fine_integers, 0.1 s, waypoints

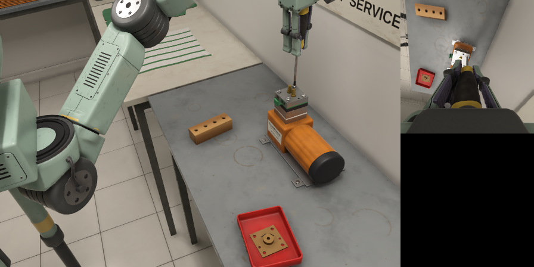R 799 90 274, 0 0 -100, 96 28 0, 24. Base. Camera 375 -552 665, 19 74 -64, 93 -34 -11
79901,8988,27433,-18873,-25114,-44,2424,0,0,0

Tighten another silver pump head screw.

79910,9010,27089,-25710,-18093,93,0,30,31,2
